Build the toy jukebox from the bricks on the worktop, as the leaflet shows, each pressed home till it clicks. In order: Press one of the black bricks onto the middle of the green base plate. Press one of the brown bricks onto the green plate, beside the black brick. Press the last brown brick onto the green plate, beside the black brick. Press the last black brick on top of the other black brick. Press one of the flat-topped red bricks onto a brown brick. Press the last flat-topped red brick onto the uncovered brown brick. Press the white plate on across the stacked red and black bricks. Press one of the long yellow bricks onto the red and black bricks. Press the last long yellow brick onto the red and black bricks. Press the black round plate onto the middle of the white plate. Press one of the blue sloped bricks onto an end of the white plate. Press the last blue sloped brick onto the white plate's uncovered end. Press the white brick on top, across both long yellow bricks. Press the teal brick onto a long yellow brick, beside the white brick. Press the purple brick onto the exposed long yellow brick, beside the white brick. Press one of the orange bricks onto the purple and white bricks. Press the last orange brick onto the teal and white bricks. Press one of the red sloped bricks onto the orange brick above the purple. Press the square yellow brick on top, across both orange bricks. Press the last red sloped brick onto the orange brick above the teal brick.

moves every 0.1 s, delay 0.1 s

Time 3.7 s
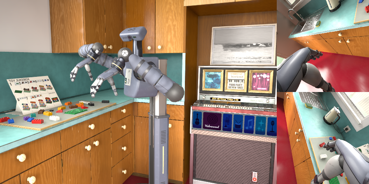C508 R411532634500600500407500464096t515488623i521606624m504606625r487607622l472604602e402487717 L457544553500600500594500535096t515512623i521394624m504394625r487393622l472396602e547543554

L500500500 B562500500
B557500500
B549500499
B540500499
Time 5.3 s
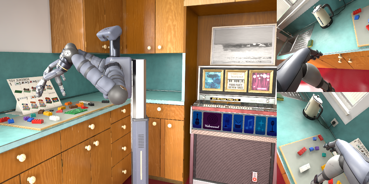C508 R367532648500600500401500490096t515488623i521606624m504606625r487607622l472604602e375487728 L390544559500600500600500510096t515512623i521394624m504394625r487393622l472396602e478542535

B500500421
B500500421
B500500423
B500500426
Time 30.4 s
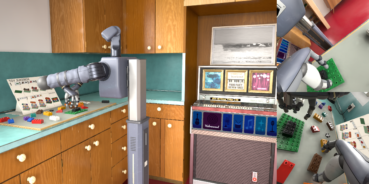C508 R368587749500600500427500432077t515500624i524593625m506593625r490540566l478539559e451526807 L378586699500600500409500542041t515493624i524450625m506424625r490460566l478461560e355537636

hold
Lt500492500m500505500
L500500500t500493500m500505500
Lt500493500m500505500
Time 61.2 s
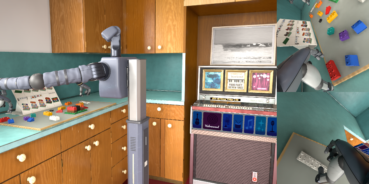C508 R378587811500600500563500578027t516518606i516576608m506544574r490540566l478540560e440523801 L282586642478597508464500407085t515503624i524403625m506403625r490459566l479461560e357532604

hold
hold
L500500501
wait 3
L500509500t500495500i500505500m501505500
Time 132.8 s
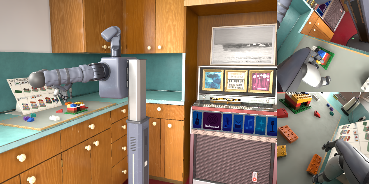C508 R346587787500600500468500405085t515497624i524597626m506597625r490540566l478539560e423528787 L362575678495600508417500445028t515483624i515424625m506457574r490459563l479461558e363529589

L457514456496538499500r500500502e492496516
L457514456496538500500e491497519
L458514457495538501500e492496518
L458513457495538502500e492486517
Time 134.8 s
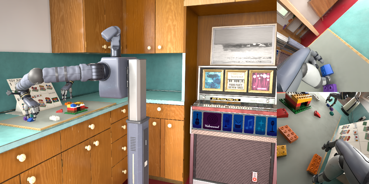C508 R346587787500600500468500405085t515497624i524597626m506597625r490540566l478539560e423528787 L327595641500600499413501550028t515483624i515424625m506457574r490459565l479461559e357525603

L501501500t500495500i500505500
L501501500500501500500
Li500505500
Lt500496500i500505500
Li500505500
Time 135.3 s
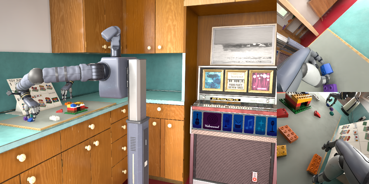C508 R346587787500600500468500405085t515497624i524597626m506597625r490540566l478539560e423528787 L328596641500600499414501550021t515478624i515429625m506457574r490459565l479461559e357525603

L500499500t500497500i500505500
L500495500t500496500i500505500
L500489500i500504499
L500481500t501487497i502513496m500500498r500500498l500499498
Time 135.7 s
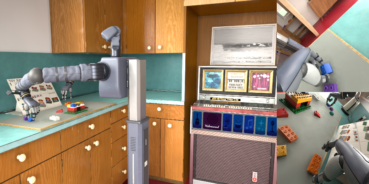C508 R346587787500600500468500405085t515497624i524597626m506597625r490540566l478539560e423528787 L328594641500600499414501550017t515476624i515432626m506457574r490459565l479461559e357524603

L502475502500499500500t502478494i503521493m500500497r500500497l501500497
L509475511500493500500t502476492i503522492m500500497l501499497e500488497
L519479522500486500500t502475492i503523492m500500497r500500497l501499497e500491499
Re500500500 L530484536500478500500m500500497r500500497e500495501
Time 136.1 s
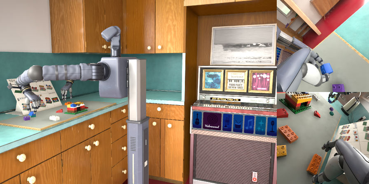C508 R346587787500600500468500405085t515497624i524597626m506597625r490540566l478539560e423528787 L330584644500600500410500544014t515474624i515434625m506456571r490459563l479461557e357521601

L538487547500471500500i504524492m500500497l500500498e500498501
L542487552500468500500m500500497r500500497l500500498e500498501
L543488552500467499500e500497501
L544489552501467499500m500500497r500499497l500499498e500498500
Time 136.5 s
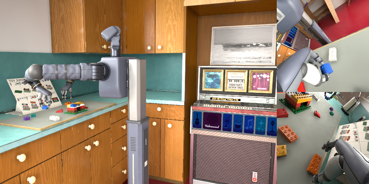C508 R346587787500600500468500405085t515497624i524597626m506597625r490540566l478539560e423528787 L346579664499600499400499504014t515474624i515434625m507456567r490459559l479460554e357519602

L544489552501467500500e499498503
L543490552501467500500m500500497l500499498e499494504
L543491552501467500500m500499498r499499499e498492508
L543493553501468500500e497490513
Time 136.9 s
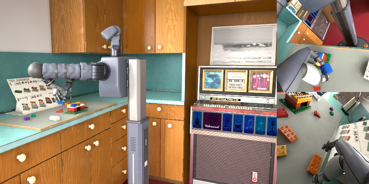C508 R346587787500600500468500405085t515497624i524597626m506597625r490540566l478539560e423528787 L364574687499600498410499456014t515474624i515434625m507456564r490458557l478459552e356517604

L544495553502468500500e496486521
L544500552502467500500e496481529
L542504551502468500500e497471539
L535509542502474500500e500469542
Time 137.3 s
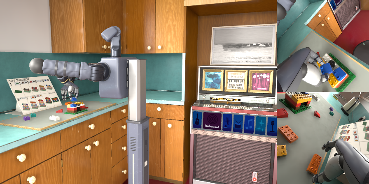C508 R346587787500600500468500405085t515497624i524597626m506597625r490540566l478539560e423528788 L383573709500600498440498420015t515474624i515434625m507455563r490458557l478459551e355510613

L526511530501481500500e503473538
L514508516501490500500e503485523
Le501494506
hold
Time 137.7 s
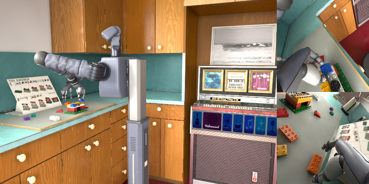C508 R346587787500600500468500405085t515497624i524597626m506597625r490540566l478539560e423528787 L392577720500600499460499408015t515474624i515434625m507455563r490458557l478459551e355500629

L499500499501500500500
L500501500
L501505500500501501500
L501509499
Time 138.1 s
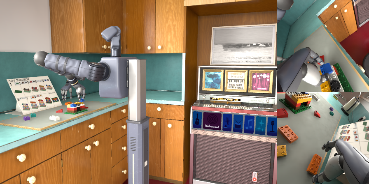C508 R346587787500600500468500405085t515497624i524597626m506597625r490540566l478539560e423528787 L392577720500600500460500408015t515474624i515434625m507455563r490458557l478459551e355500629

L500509499500501501500
L498507500
L497505501
L498504501
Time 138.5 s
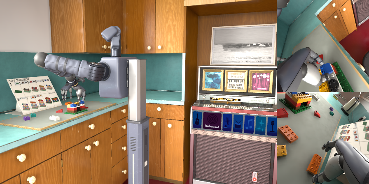C508 R346587787500600500468500405085t515497624i524597626m506597625r490540566l478539560e423528787 L391581720499600500459499409015t515474624i515434625m507455563r490458557l478459551e355501630

L499504501
L500503500
L500502500
hold
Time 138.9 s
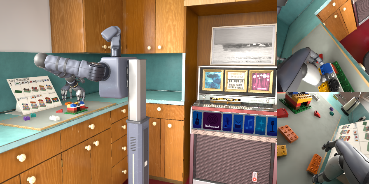C508 R346587787500600500468500405085t515497624i524597626m506597625r490540566l478539560e423528787 L391582720499600500459499409015t515474624i515434625m507455563r490458557l478459551e355502630

hold
L501500500
L501499501
L501500501
L501502500
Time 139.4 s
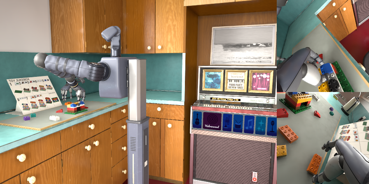C508 R346587787500600500468500405085t515497624i524597626m506597625r490540566l478539560e423528787 L391582720499600500459499409015t515474624i515434625m507455563r490458557l478459551e355502630

Lt501477492m500500499r500499499
hold
hold
L500502499t503468488i506533486
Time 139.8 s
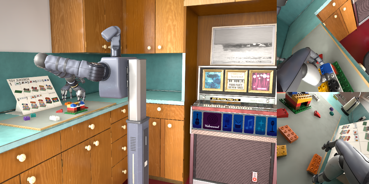C508 R346587787500600500468500405085t515497624i524597626m506597625r490540566l478539560e423528787 L391582720499600500459499409015t514474624i515434625m507455563r490457556l478459551e355502631

L500504499t503466487i506535484
L500506499i507535484
L500508498t504465486
L501510498e500503504
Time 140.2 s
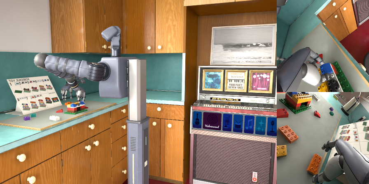C508 R346587787500600500468500405085t515497624i524597626m506597625r490540566l478539560e423528787 L391583720499600500459500409014t514474624i515434625m507455562r490457556l478459551e355503631

L500510499e500501504
hold
hold
L500505499
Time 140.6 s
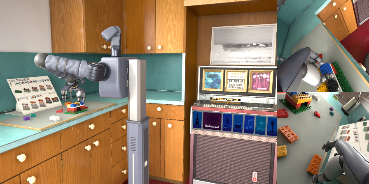C508 R346586787500600500468500405085t515497624i524597626m506597625r490540566l478539560e423528787 L391583720499600501459500409014t514474624i515434625m507455562r490457556l478459551e355502631

L500501498
hold
hold
hold
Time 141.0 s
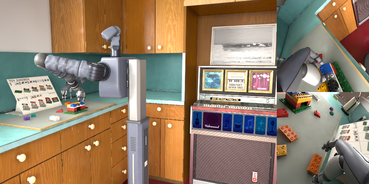C508 R346587787500600500468500405085t515497624i524597626m506597625r490540566l478539560e423528787 L391583720499600500459499409014t514474624i515434625m507455562r490457556l478459551e355502631

hold
L500501499t503473491i505527490
L500500499t501491498i502509498
L501499499t500501500i500499500
L501496499t498502500i498498500
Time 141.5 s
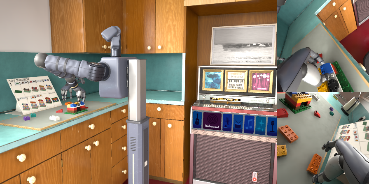C508 R346587787500600500468500405085t515497624i524597626m506597625r490540566l478539560e423528787 L391583720499600500459499409015t516474624i518434626m507455562r490457556l478459551e355502631

L500485499t499503500i499497500
L500475500t499504500i499497500
L500475500t500507500i499493500m500501505r500502504l500500503
L500482500t501505500m500502507r500501503l500501503
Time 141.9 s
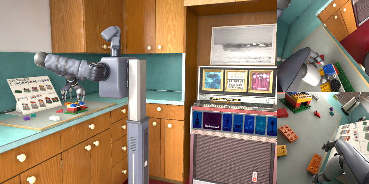C508 R346587787500600500468500405085t515497624i524597626m506597625r490540566l478539560e423528787 L391577720499600500459499409020t514478624i515430626m507455562r490457556l478459551e355500629

L500490500i500496500m500501509r500502507l501502506
hold
Lm500499505r500500504l500500503
Lr500500502l500500502
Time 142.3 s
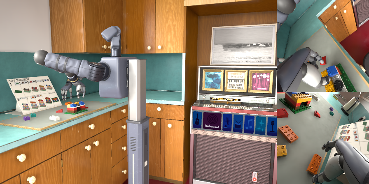C508 R346587787500600500468500405085t515497624i524597626m506597625r490540566l478539560e423528787 L391572720499600500459499409027t515482624i515424626m507457571r490459562l479461557e356498628

Lr500500502
Lt500503501i501495501m499500505
Lt500512502i503485501m498496522
Lt500522501i505478500m498474543
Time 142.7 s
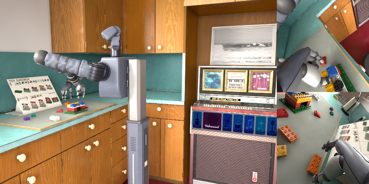C508 R346587787500600500468500405085t515497624i524597626m506597625r490540566l478539560e423528787 L391572720499600500459499409030t515484625i515421626m506457577r490459565l478461559e356498628

Lt500525498i505477498m500451544r500500501l501500501
Lt500518497i505485498m501443529
Li504492498m501461509
Lm501480500
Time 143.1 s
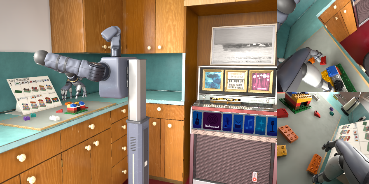C508 R346587787500600500468500405085t515497624i524597626m506597625r490540566l478539560e423528787 L391572720499600500459499409095t515510624i522396625m505405626r490459566l479461559e356498628

hold
L499499498500502500500t500497501i501504501m500504500
L495499489500508500500t500496501e498508487
L490499478500516500500i500503500e496521474
